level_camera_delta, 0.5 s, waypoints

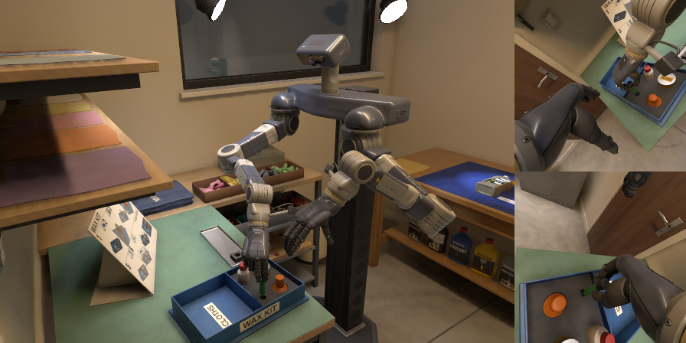R -2 657 883, 0 100 1, -10 1 -99, 10, tips 15 33 125, 24 59 126, 6 59 125, -10 43 56, -22 41 51. L 121 514 817, 0 100 0, 98 0 22, 96, tips 15 12 123, 21 -106 124, 4 -106 125, -13 -107 122, -28 -104 102. Base. Camera 1576, -1 35 94, 100 3 0

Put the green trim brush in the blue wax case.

R500507500500500500490t501510498i499495498m499496498r500500500l500500500 L500500500 B500500500
